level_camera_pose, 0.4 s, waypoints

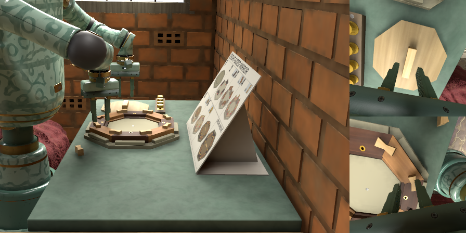R -228 398 1265, 0 100 0, -91 0 -41, 30. L -185 400 1588, 1 100 0, -100 1 -4, 37. Base. Camera 1284, 1 29 96, 100 -2 0
R443600566500600500409500459030 L454600647501600500400501496037 B500500500

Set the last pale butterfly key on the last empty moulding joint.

R433601530500600500410500456031
